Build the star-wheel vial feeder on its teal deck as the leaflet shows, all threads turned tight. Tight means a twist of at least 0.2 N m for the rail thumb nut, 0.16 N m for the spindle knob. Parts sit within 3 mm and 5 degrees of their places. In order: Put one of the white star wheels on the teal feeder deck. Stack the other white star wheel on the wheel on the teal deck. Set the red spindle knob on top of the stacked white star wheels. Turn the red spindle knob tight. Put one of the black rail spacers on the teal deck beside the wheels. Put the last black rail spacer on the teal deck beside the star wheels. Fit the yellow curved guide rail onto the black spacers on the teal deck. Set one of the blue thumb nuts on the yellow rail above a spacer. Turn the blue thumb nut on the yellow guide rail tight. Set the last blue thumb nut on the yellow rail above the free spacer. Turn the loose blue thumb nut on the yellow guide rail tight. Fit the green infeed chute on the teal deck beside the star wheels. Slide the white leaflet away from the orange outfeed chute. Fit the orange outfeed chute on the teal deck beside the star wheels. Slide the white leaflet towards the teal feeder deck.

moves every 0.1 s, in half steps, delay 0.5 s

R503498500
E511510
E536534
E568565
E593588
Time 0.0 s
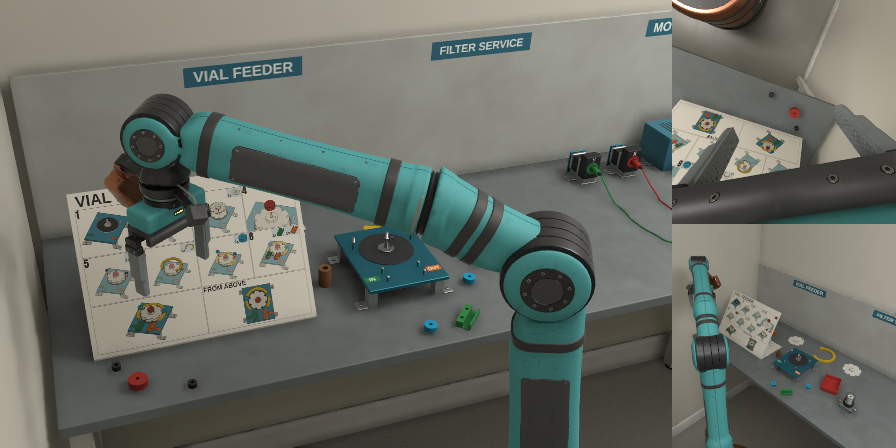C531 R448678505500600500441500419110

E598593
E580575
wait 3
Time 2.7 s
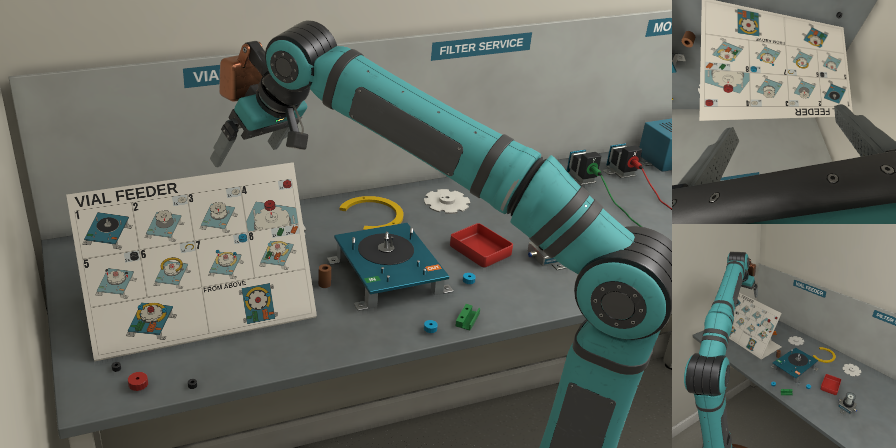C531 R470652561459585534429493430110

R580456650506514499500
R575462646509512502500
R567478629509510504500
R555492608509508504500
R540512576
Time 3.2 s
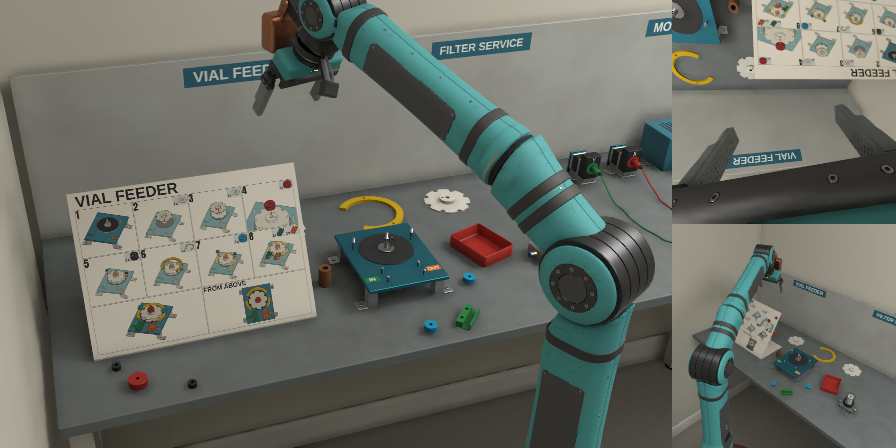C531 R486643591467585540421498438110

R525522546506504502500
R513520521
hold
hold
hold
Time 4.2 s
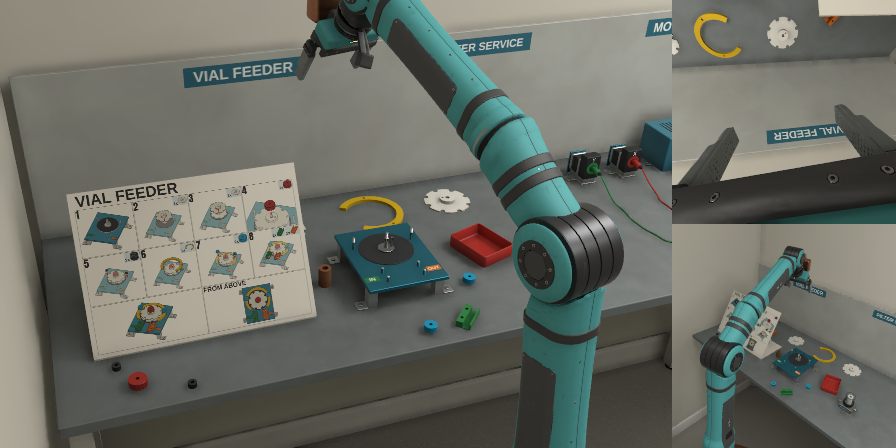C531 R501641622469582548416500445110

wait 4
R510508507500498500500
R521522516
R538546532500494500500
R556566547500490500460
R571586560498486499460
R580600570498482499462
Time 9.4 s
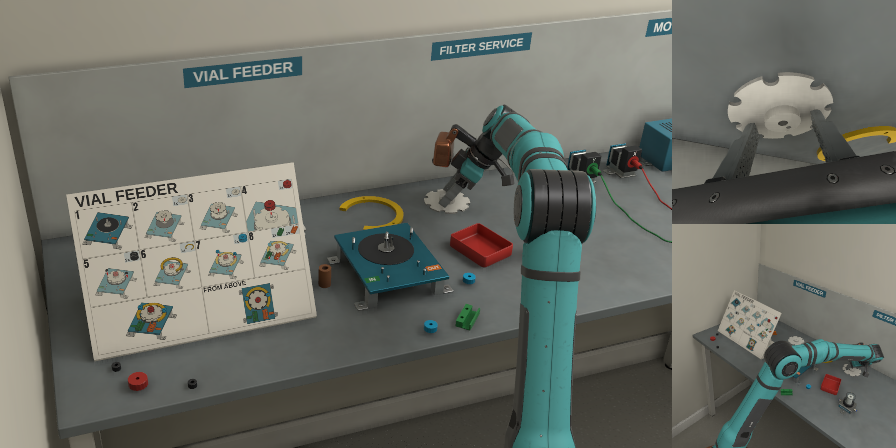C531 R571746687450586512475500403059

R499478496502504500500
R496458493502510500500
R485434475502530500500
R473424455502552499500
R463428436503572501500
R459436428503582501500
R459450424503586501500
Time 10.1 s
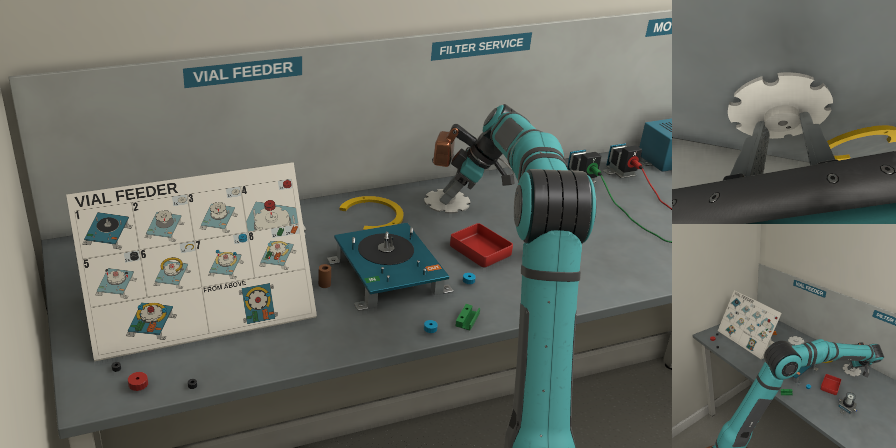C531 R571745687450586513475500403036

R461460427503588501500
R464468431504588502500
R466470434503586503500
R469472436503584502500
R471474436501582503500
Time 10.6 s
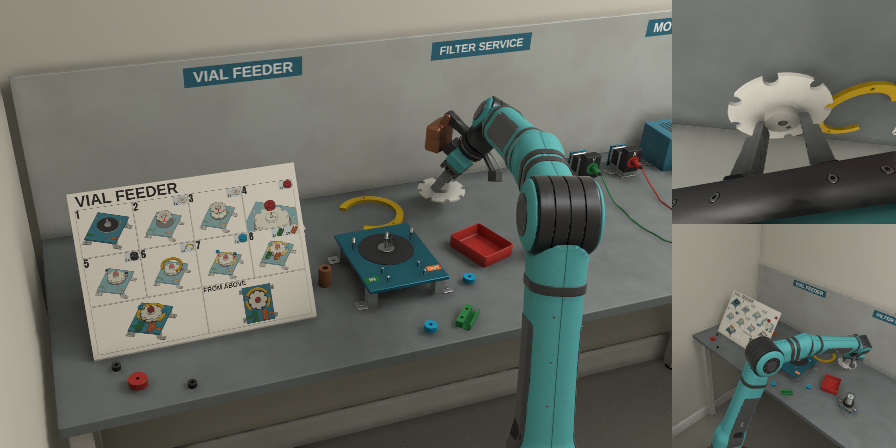C531 R565733677459586532439500420036

R474474437501582503500
R474474437501584502500
R474474435500586502500
R474474432500588502500
R472474430500590502500
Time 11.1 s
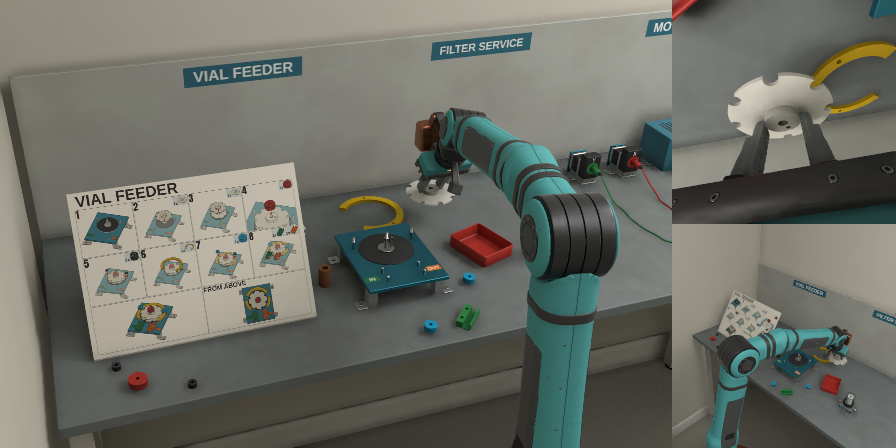C531 R559727664483585550405500467036

R471474428500590502500
R470474423500590500500
R468472420498590501500
R465474416498590501500
R462474413497592502500
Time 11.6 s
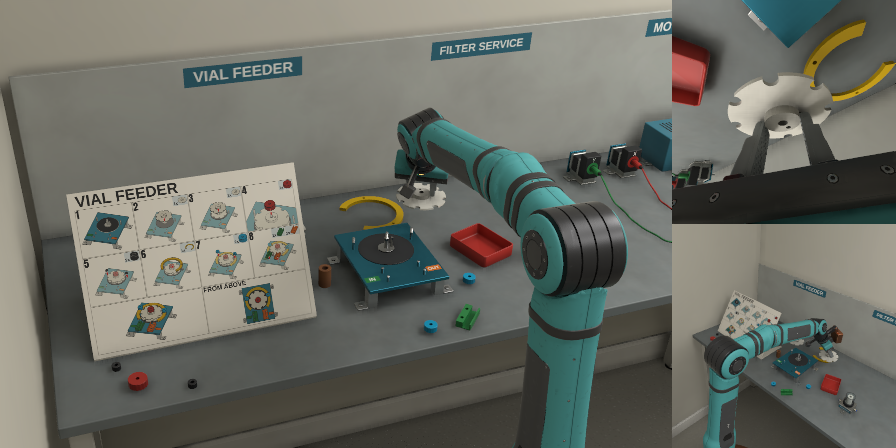C531 R553723652512585552403499524036

R459474408496592501500
R453476400494592501500
R449486398496586500500
R448500399496578500500
R458518416496560501500
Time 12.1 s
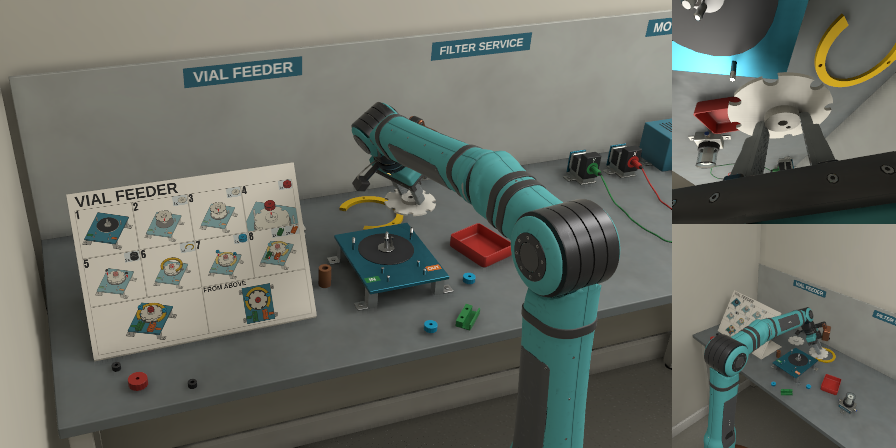C531 R547718637538585536434498575036

R474530444496542501500
R487530470
hold
R498508494500504500500
hold
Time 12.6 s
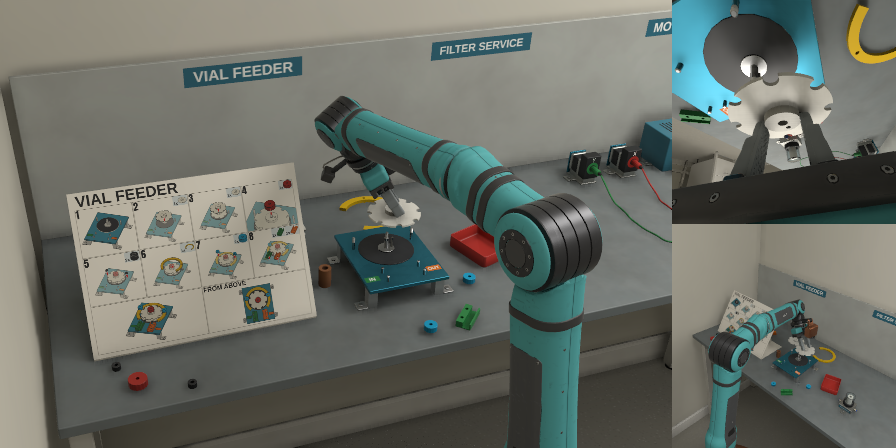C531 R538715619551585509486498599036

hold
hold
R500498498
R502502498
R502508496
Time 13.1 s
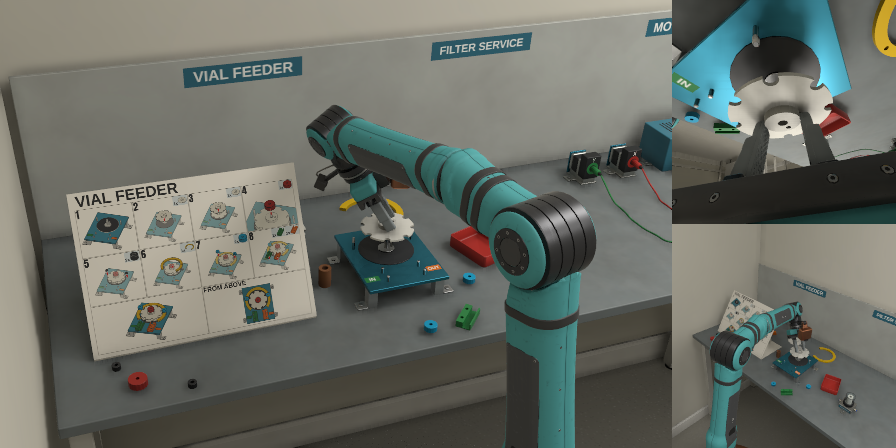C531 R535720614552586500500500600036

R502512496
R502512496
R500512498
R500512498
R500512498
R500512496
R500510496
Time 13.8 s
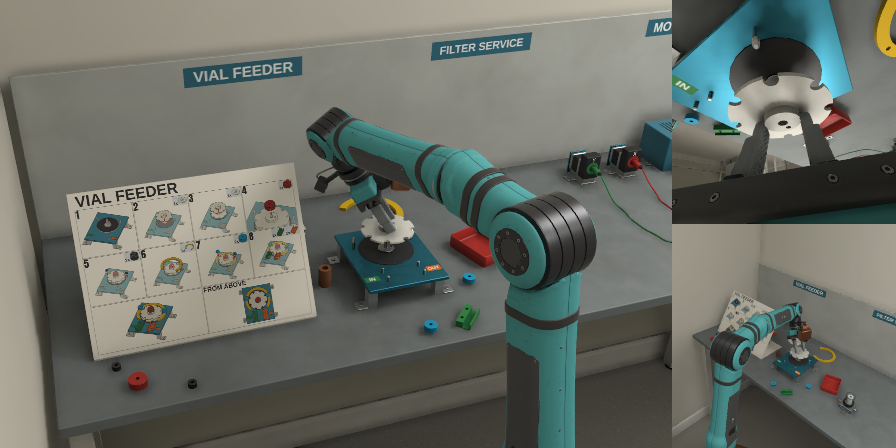C531 R535721613552586501500499600036

R500510498
R500510498
R500512498
R502512498
R502512496
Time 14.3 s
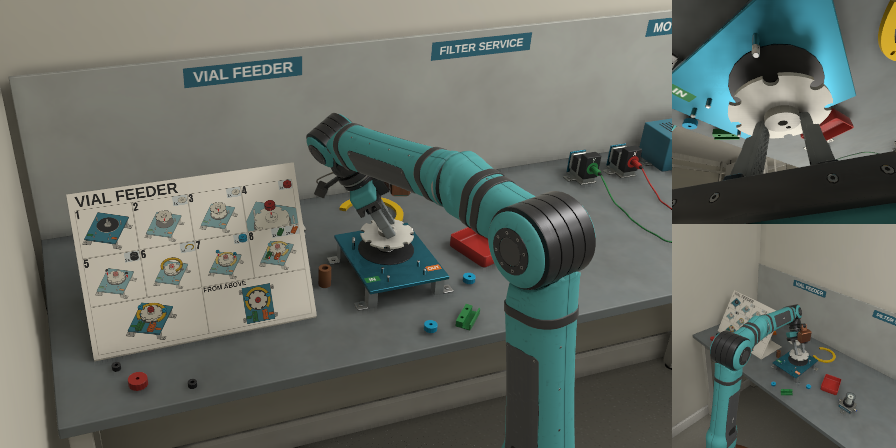C531 R535724613552586501500499600036

R502512496
R502514496
R500498498500500500500
R502496498498500500500
hold
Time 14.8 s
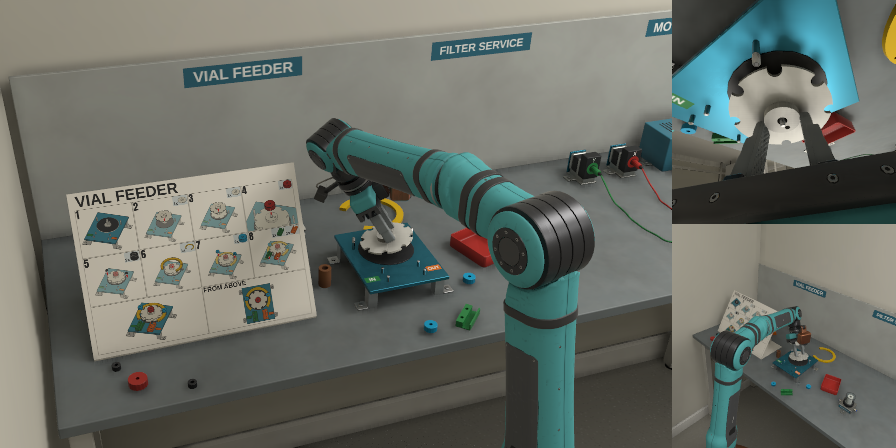C531 R535727613552586501500499600036

hold
hold
hold
hold
R502502496
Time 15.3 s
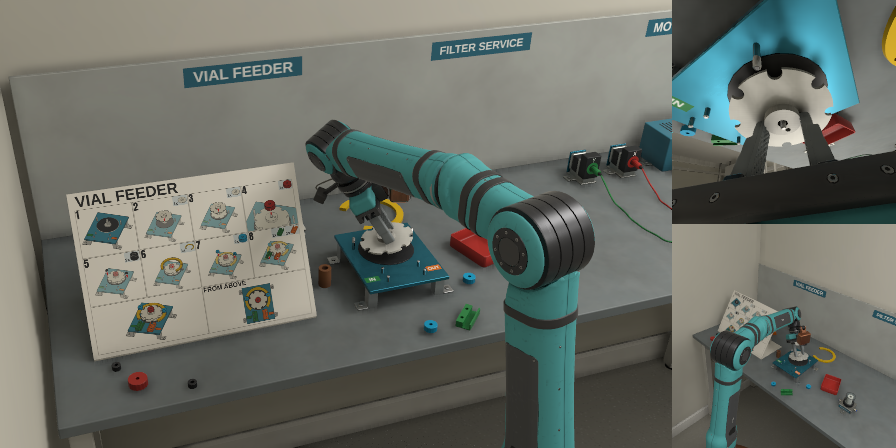C531 R535727613552586501500499600036

R502506496
R502510496
R502516496
R502520496
R500498498500500500500
R502498498
hold
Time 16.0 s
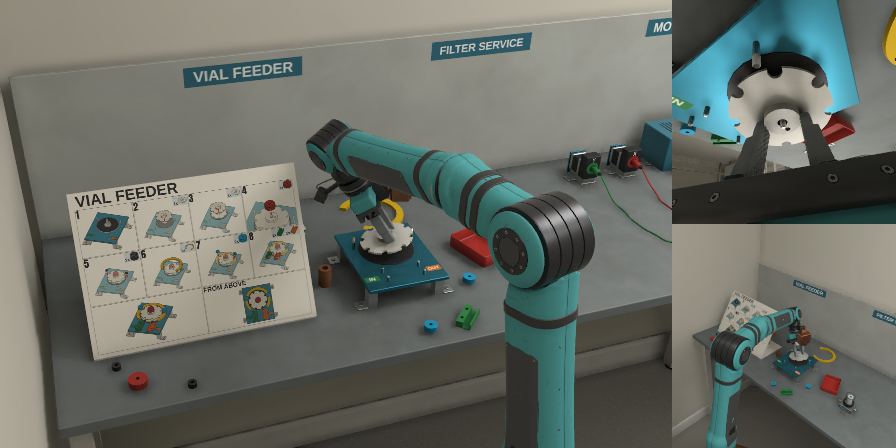C531 R535727613552586501499499600036

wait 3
R502470496498502500500
R502448496
R502446496
hold
hold
R500494498
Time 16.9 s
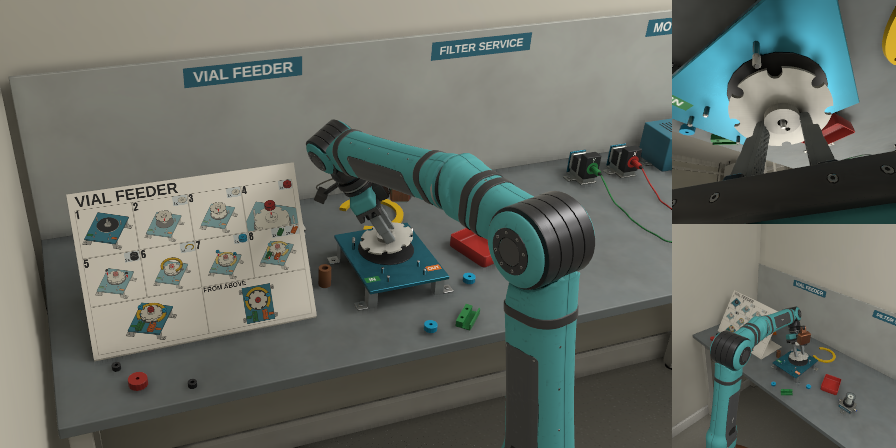C531 R535727613552586501499499600036

hold
hold
R502496498498498508500
R502498498498496516500
R502498498498492526500
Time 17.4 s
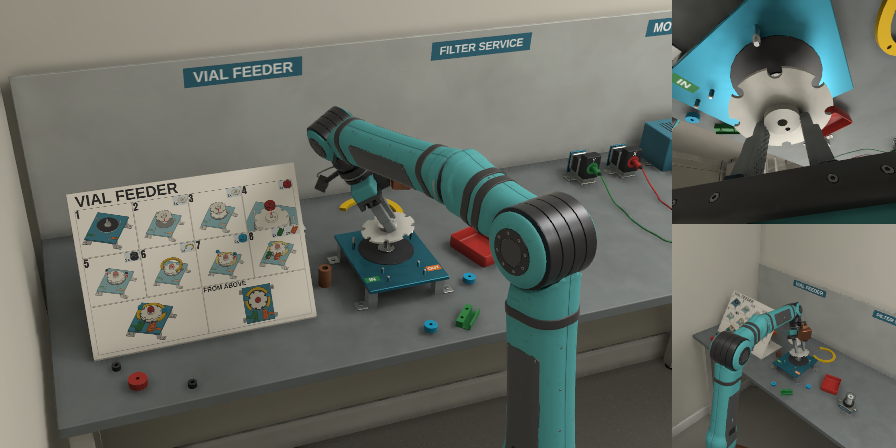C531 R535720613552586500500500600036

R502500498500490530500
R502500498500492528500
R502498498499494522500
R500498498499496514500
hold
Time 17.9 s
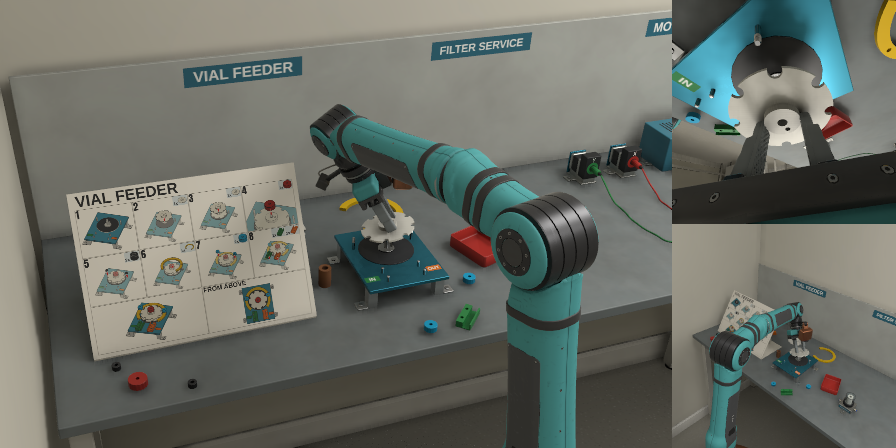C531 R535720613548588500499501600036

R500498498
hold
hold
hold
hold
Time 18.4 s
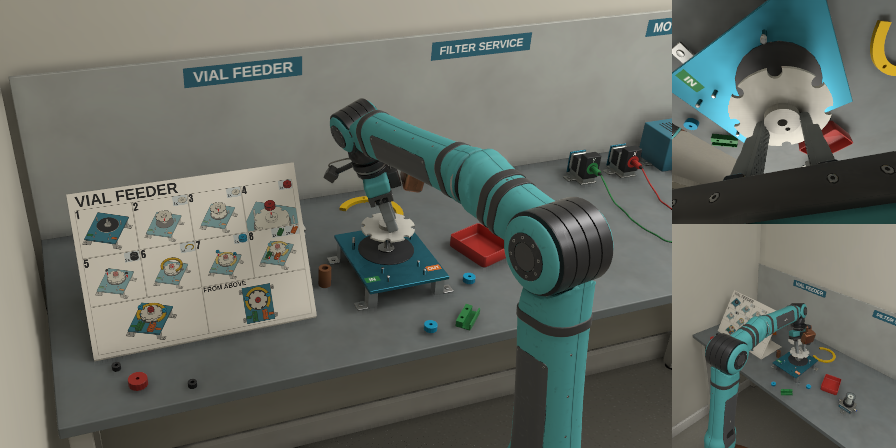C531 R536721614534594501494501600036

R500502496
R500506496
R500510496502498500500
R500512498
R500512498
R500510498
R500510498
R500510498
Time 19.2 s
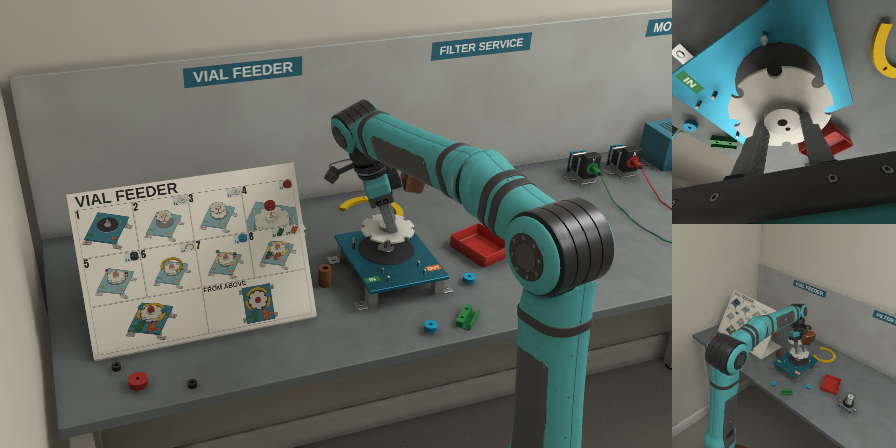C531 R536722613533594501494501600036

R500510498
R500508498
R502506496
R502504496
R500504496
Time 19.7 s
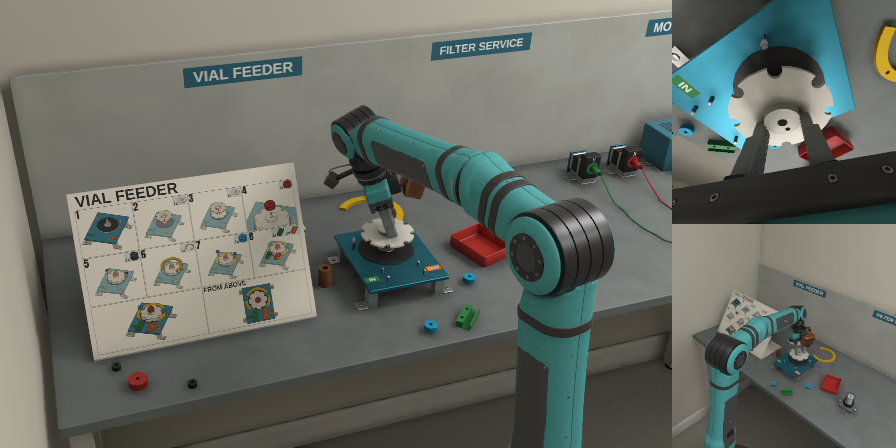C531 R536724614533594502493500600036

R500504498
R500506498
R500510498
R502510498
R502510498
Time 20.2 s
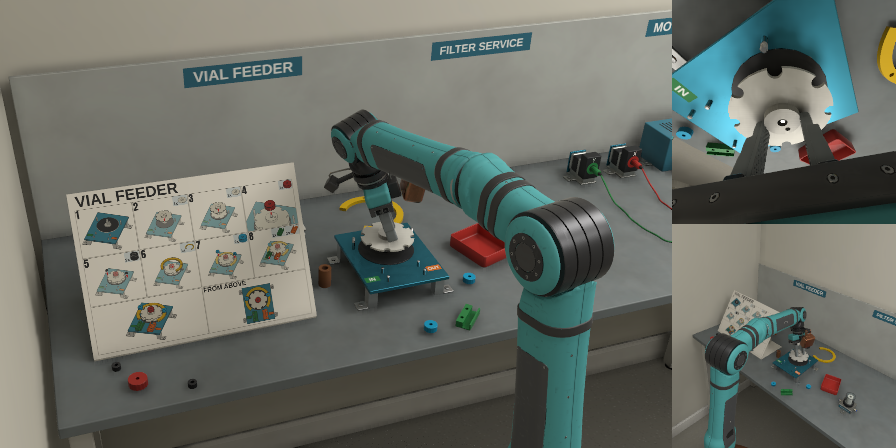C531 R536726613533594502493500600036

R502510496
R502512496
R502512496
R502512498
R502512498
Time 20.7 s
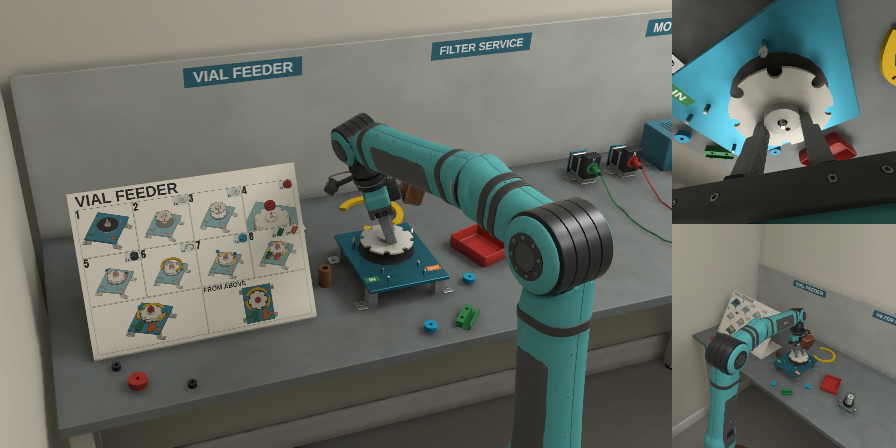C531 R536728614533594502493500600036

R502512498
hold
R502504498
hold
hold
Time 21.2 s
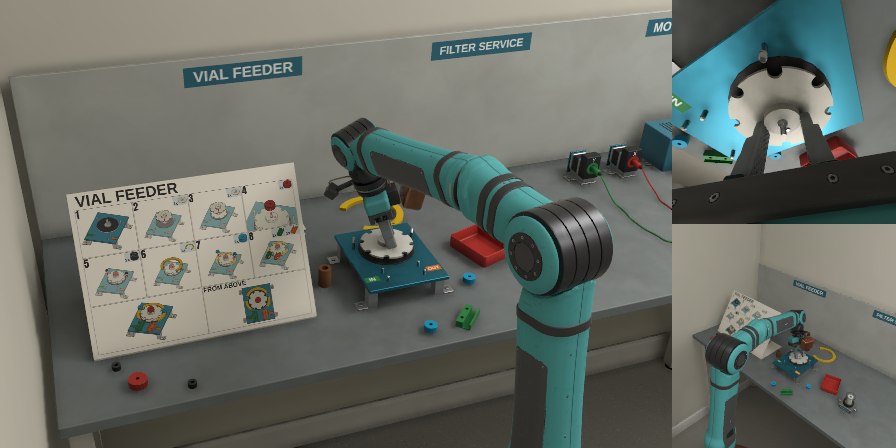C531 R536731614533595502493500600036

hold
R502498496500500498510
R502498496500500498509
hold
R500498498500500500500
hold
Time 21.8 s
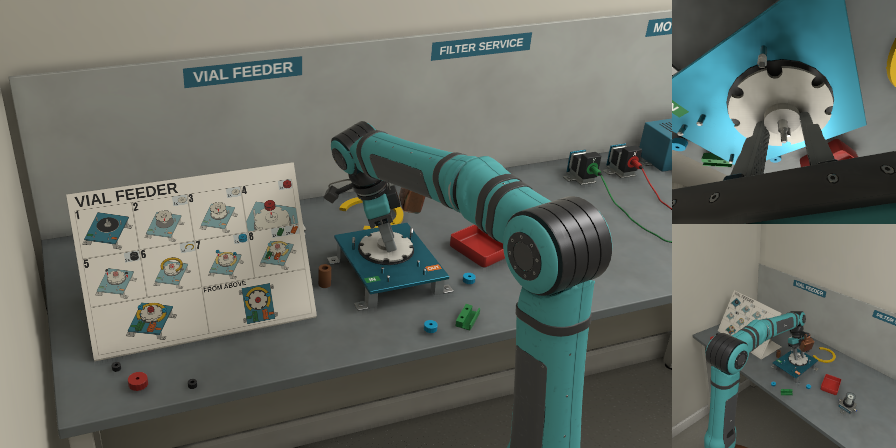C531 R536732614533595502493500600036

hold
hold
hold
R500482498
R498462500500498500515
R493430510502484500500
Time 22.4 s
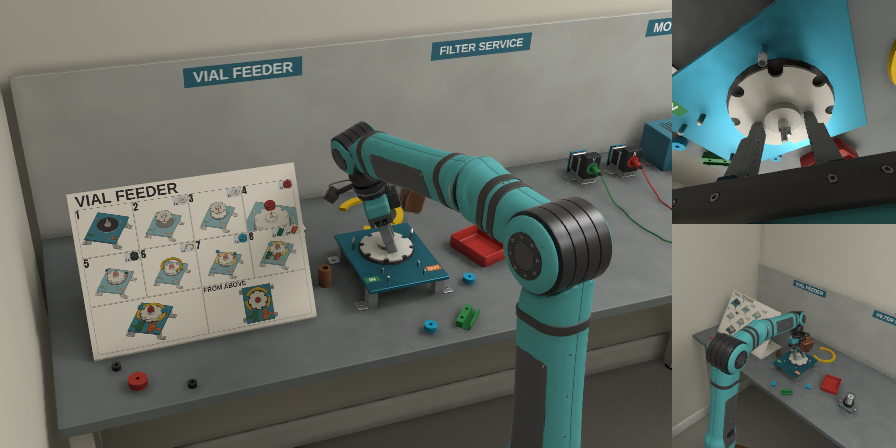C531 R536733613533594502493500600045

R482410525504468502500
R463410555508448503500
R444426581510434503500
R430452602512424502500
R425474609512418502500
R420488601513416501500
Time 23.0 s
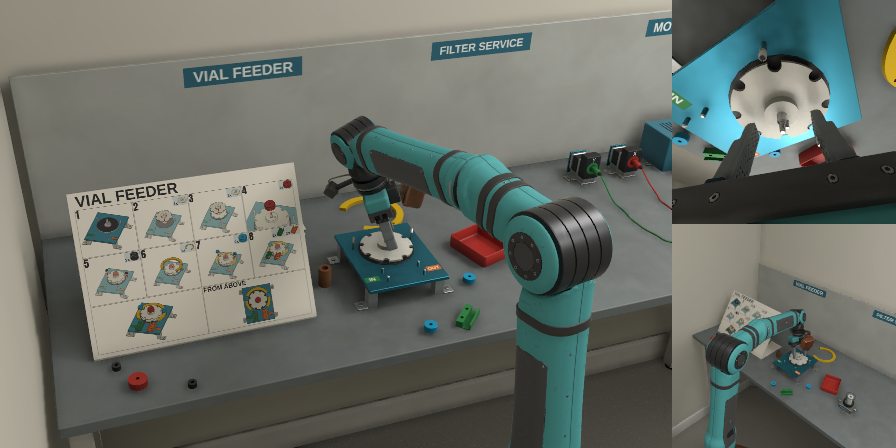C531 R535728614533594503491500600060

R414494591510414499500
R406496578508414499500
R401498566507414495500
R395498553506414495500
R391498539505416497500
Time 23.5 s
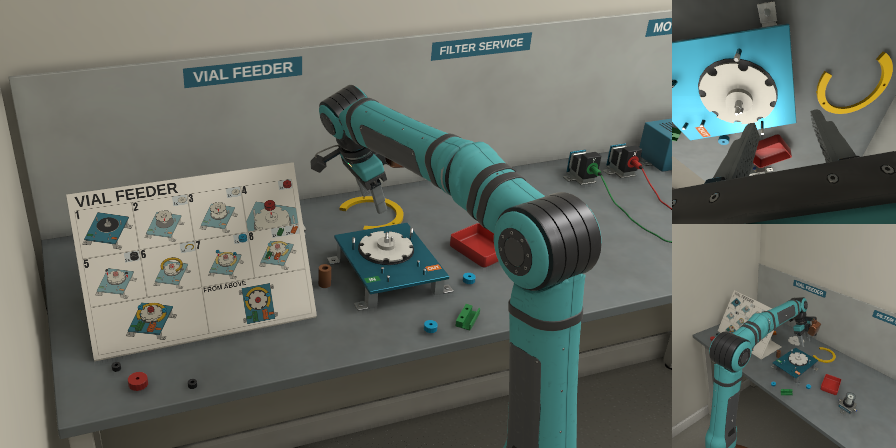C531 R525715629526594521451495587060

R385500529503416496500
R384506520500416496500
R384526514499414494500
R392550508495414493500
R410580505494416492500
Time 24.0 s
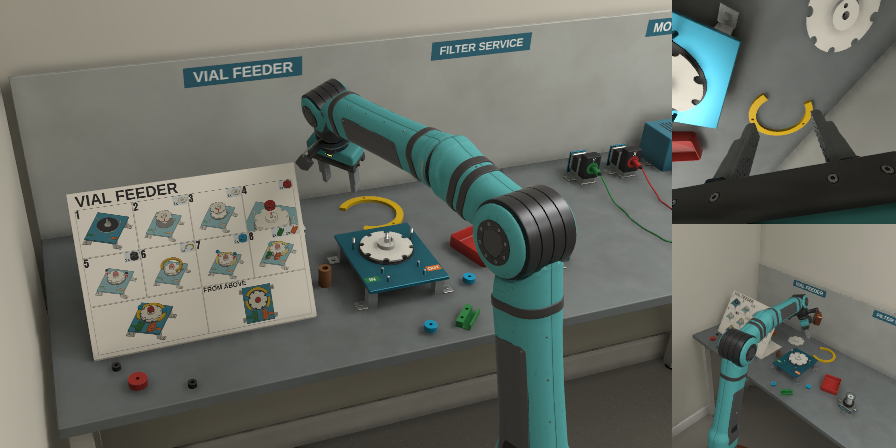C531 R507715645511593536411493545060

R430604500493420491500
R453612498493432494500
R472604495493444496500
R487582494495462498500
R494560494496474498500
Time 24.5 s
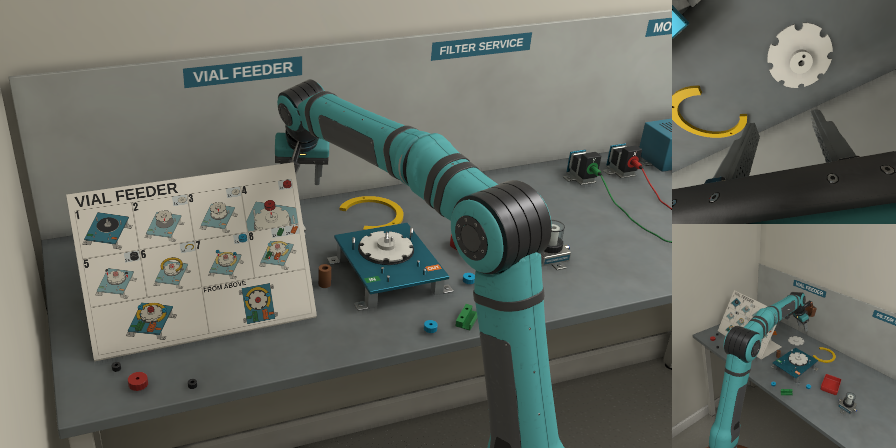C531 R485718650494593537401498489060

R498534496
hold
R501504498
hold
hold
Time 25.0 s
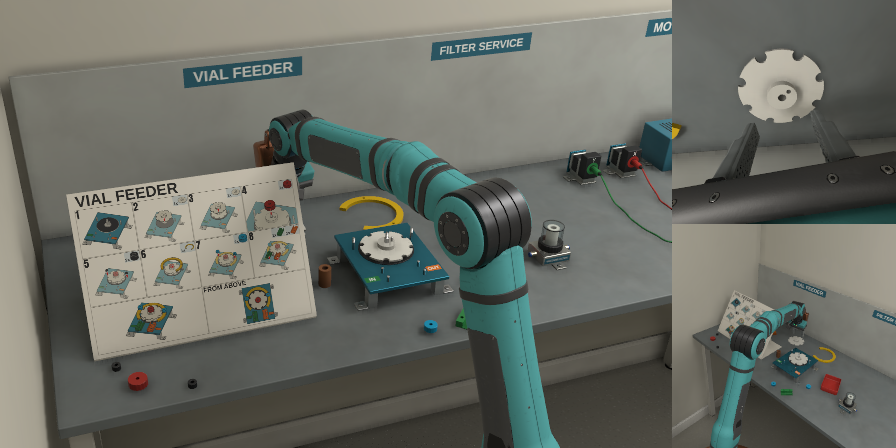C531 R475738650484595527415501447060

hold
R500498497
R501502496
R502506494
R502508494
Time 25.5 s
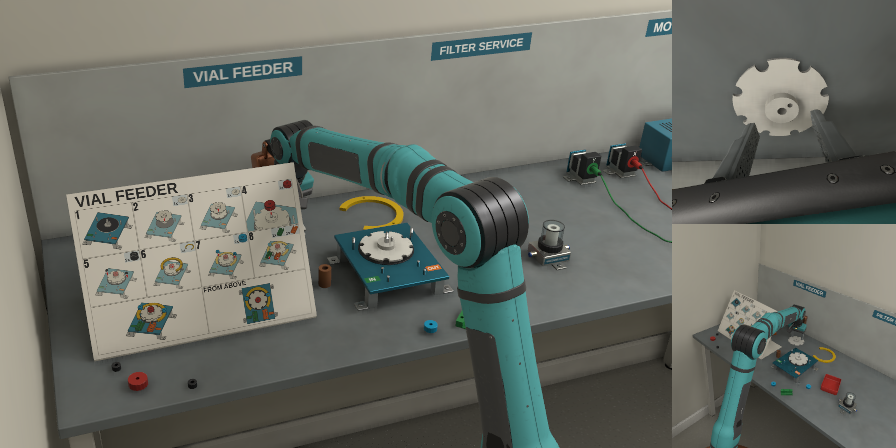C531 R475743650483595525419501442060

R502510494
R501510496502502501500
R501510498
R501508498
R501506498500500500500
hold
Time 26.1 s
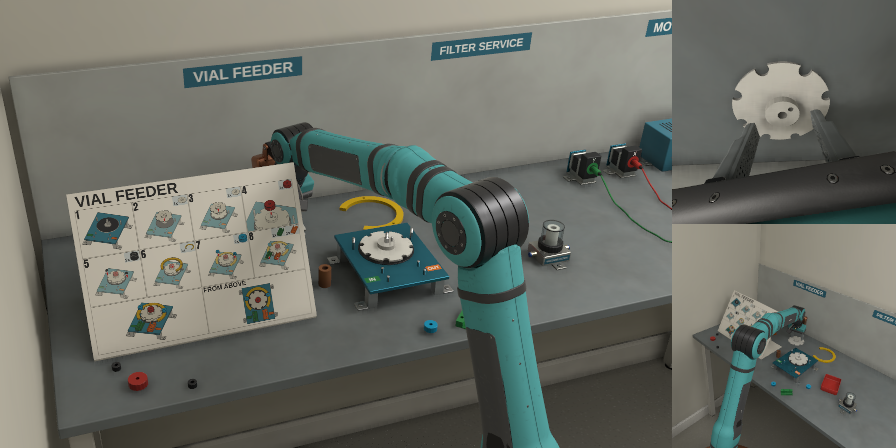C531 R475744650483595525418500442060

hold
R500498497500500500467
hold
hold
hold
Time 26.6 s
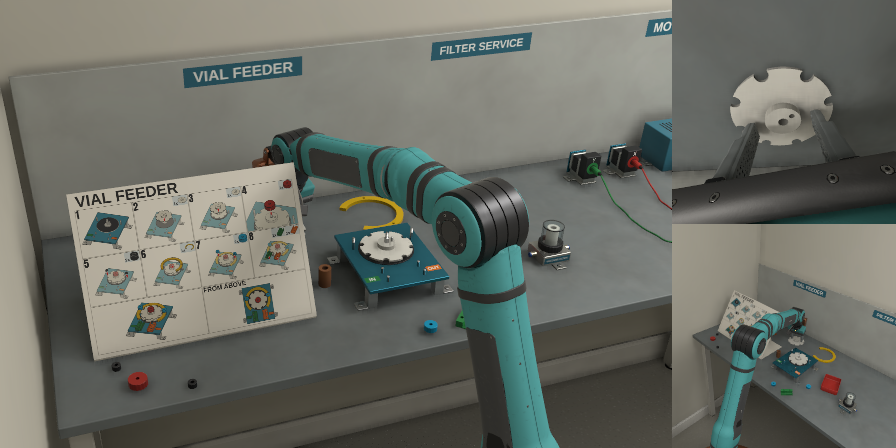C531 R475746650482595526418500443060

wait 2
R501478498500496500500
R503458495502490501500
R515430489503470502500
R529412477505450504500
R547410466509432505500
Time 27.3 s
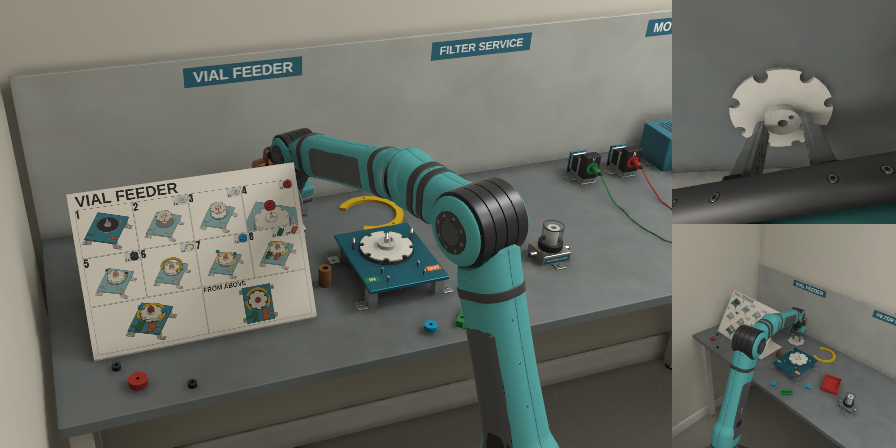C531 R475747650482595526418500443037

R559422456510420504500
R564438452511416503500
R566452452511414502500
R566460451511412499500
R569466452510412498500
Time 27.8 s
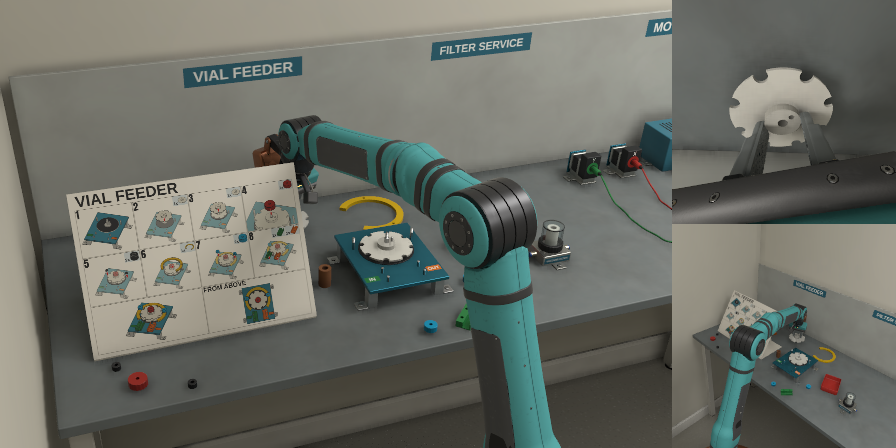C531 R478737648477594524429501430037

R569470451507412496500
R569474451505412493500
R568476451506412492500
R570478452505412490500
R572476449502412490500
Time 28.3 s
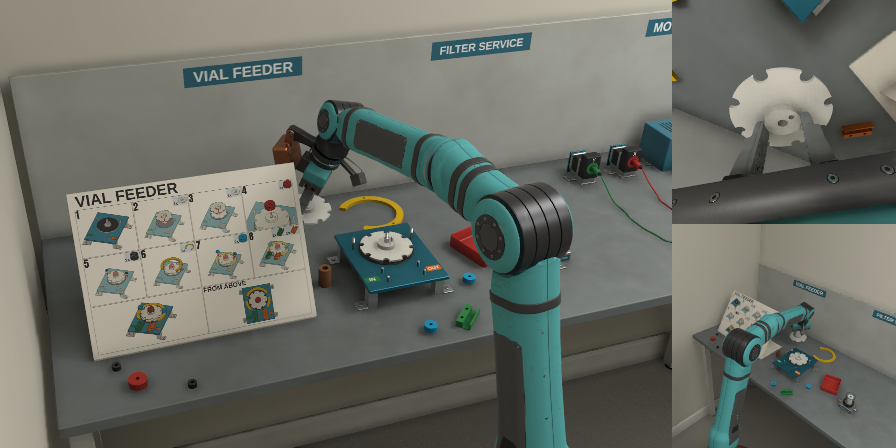C531 R490726639465593514478506403037

R574476449501412490500
R577474446498412490500
R582476446495414490500
R590476444492414488500
R593482441492414489500
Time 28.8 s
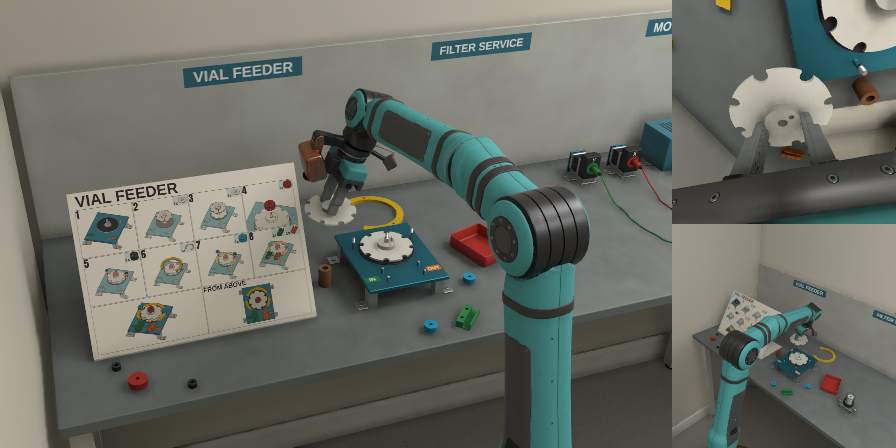C531 R504721630466594497537511408037

R592494443492420489500
R587508447493430492500
R564522461493450494500
R540530476496468495500
R518526489499484496500
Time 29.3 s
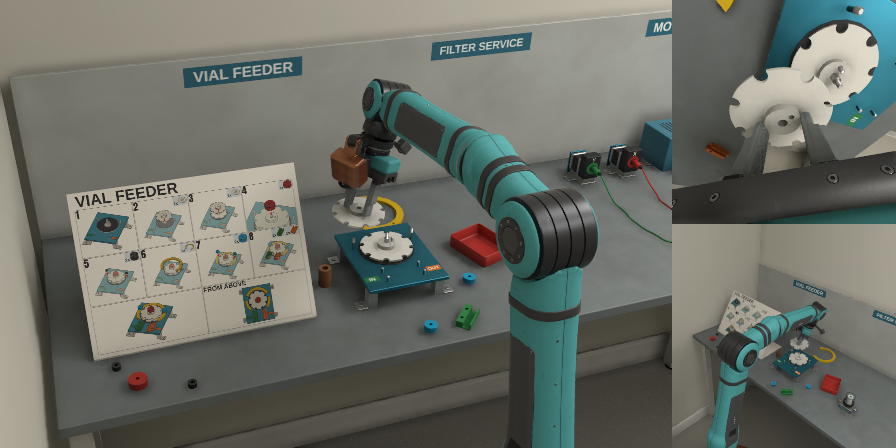C531 R519717620479595479583506445037

R507516494500492498500
hold
hold
hold
hold
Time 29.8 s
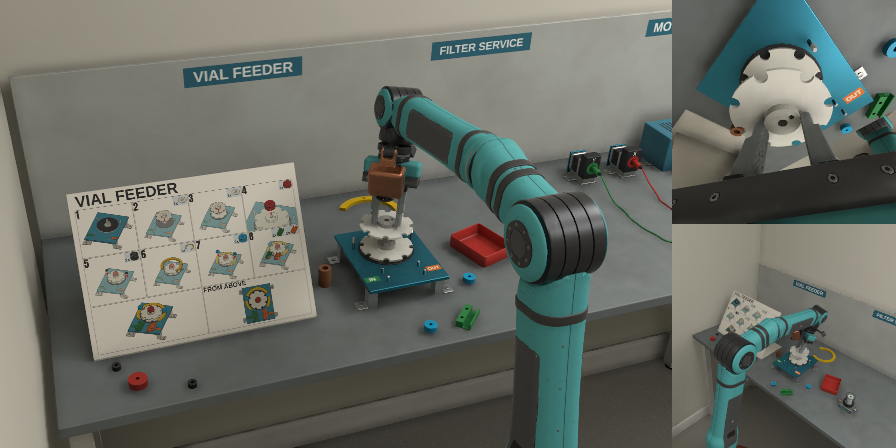C531 R533720612493595469598501480037

R500498498
R499502496
R499506496
R499508496
R500510498
R500510498
R500512498
R502512498
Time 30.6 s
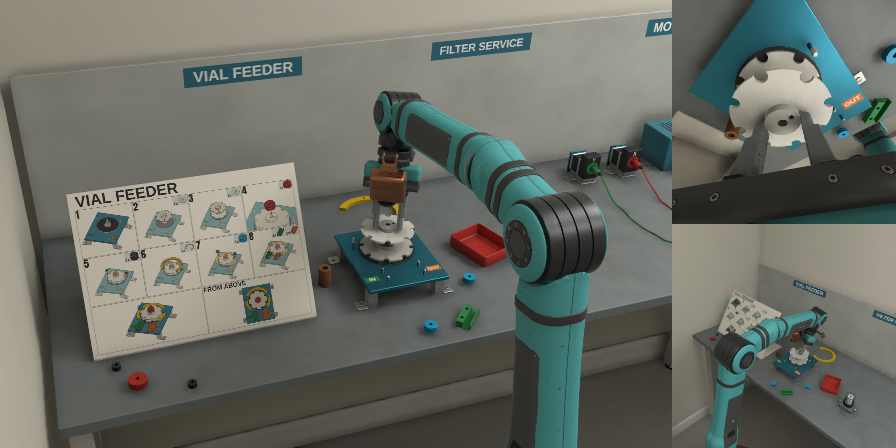C531 R533722612494595469598500483037

R501510496
R502506498
R500504498
R500502498
R500504498
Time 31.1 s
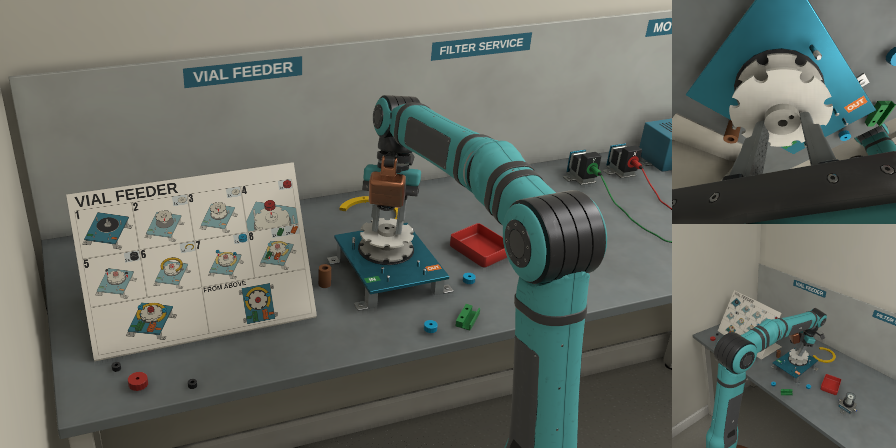C531 R533724612494595469598500483037

R501504496
R502506498
R502508498
R500510498
R499510496
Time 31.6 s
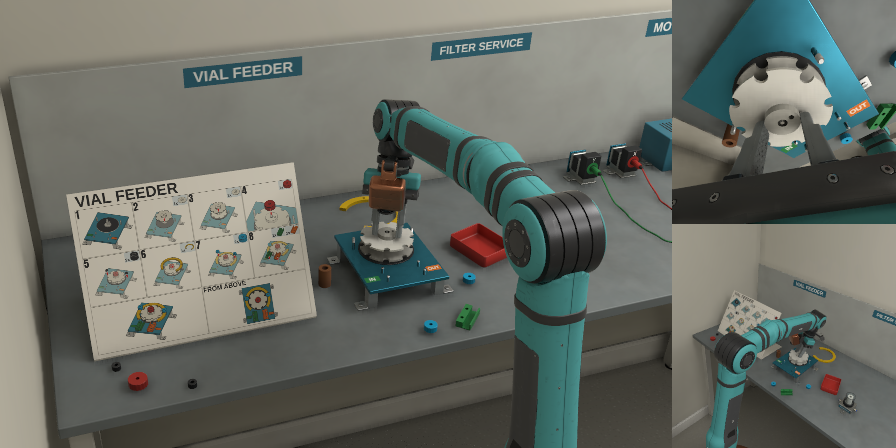C531 R533726612494595469598500483037

hold
hold
hold
R502498498500500500510
R502498498500500500508
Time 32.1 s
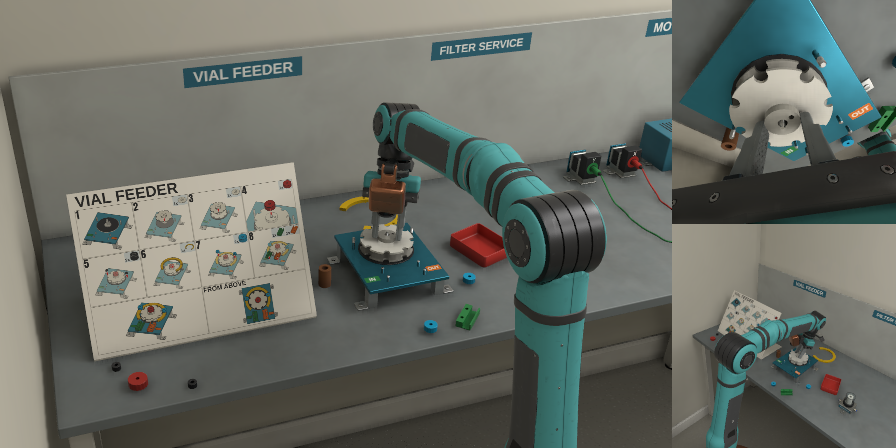C531 R533728612494595469598500483037

hold
hold
hold
hold
R499482494
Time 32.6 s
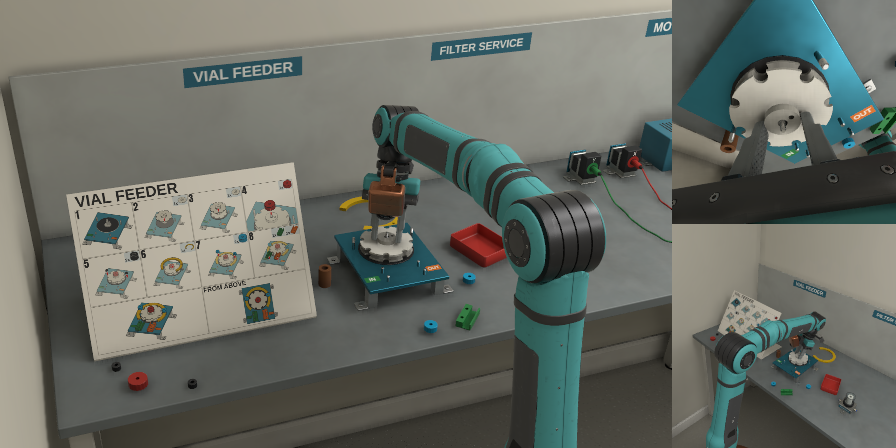C531 R533729612494595469598500483047

R496466489
R484464466502500502500
R468472437506500501509
R448486402513500504500
R433492374519498507500
R422494357527498514500
R417496350534498518500
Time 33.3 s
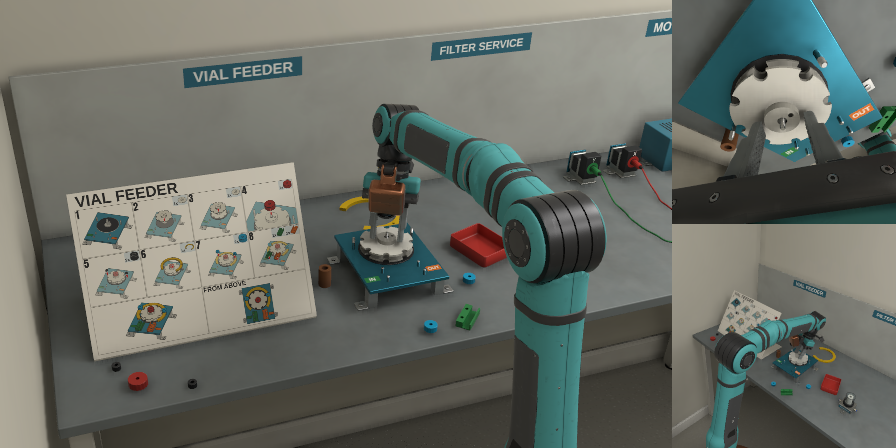C531 R533728611494595469598500483045

R412496349537500526500
R406496349537500530500
R398496354533500531500
R390496359527498532500
R380496366520498529500
